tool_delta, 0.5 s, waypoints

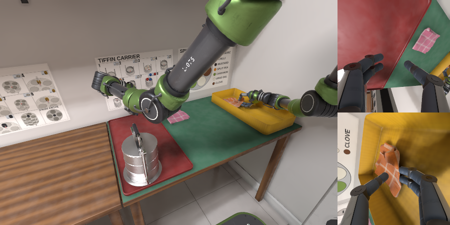R 508 521 1021, -31 63 71, 61 70 -36, 22, tips 0 -20 146, 12 19 147, -12 19 147. L -173 397 735, 34 93 16, 66 -35 66, 45, tips 0 32 146, 12 -30 147, -12 -30 147. Base. Camera 570, -2 50 87, 100 4 0

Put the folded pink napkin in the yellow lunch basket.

R491518464488495505499t500500500i500500500m500500500 L500500500500500500501t500500500i500500500m500499500
